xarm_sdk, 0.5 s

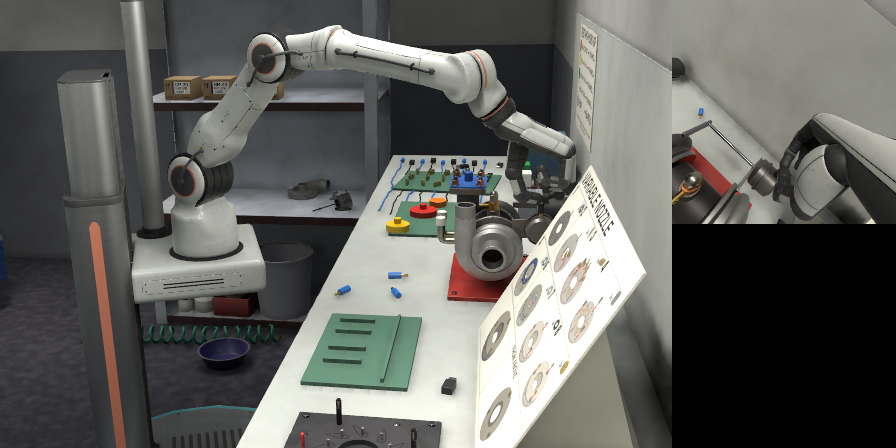R 683 -444 1011, 6 -1 -100, 98 -20 6, 0, tips 25 57 155, 27 75 157, 9 62 105, -14 58 93, -30 56 85. Base. Camera 27 -1835 1450, 17 94 -30, 98 -19 -3
arm.set_servo_cartesian([683.5, -443.8, 1010.7, 176.6, 0.1, 78.6])
arm.set_gripper_position(0)
arm.move_thumb(24.5, 56.9, 154.8)
arm.move_index(26.8, 75.5, 157.2)
arm.move_middle(8.8, 61.6, 105.3)
arm.move_ring(-14.3, 57.5, 93.2)
arm.move_little(-30.3, 55.7, 84.9)
base.move(0.0, 0.0, 0.0)

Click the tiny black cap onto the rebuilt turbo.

arm.set_servo_cartesian([683.2, -443.5, 995.3, 176.6, 0.1, 78.6])
arm.move_thumb(26.1, 69.2, 148.6)
arm.move_index(28.5, 62.4, 150.2)
arm.move_middle(8.9, 61.1, 97.4)
arm.move_ring(-14.3, 57.4, 87.1)
arm.move_little(-29.2, 56.8, 78.5)
